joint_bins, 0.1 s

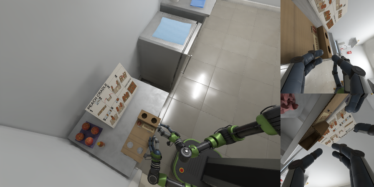R joints -48 1 101 -67 -98 24, 545 -32 72, 98 -22 0, 17 75 64, 23, tips 0 -21 145, 12 20 147, -12 20 147. L joints 8 0 88 117 -83 56, 560 65 59, 55 -82 -17, -26 -36 90, 22, tips 0 20 145, 12 -19 146, -12 -19 147. Torso joints 578. Base. Camera 551 192 1036, 24 -37 -90, -88 -47 -4

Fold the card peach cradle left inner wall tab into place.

131 134 128 142 123 145 47 128 128 128 128 128 128 128 128 128 130 118 130 141 136 102 45 128 128 128 128 128 128 128 128 128 128 128 128 128
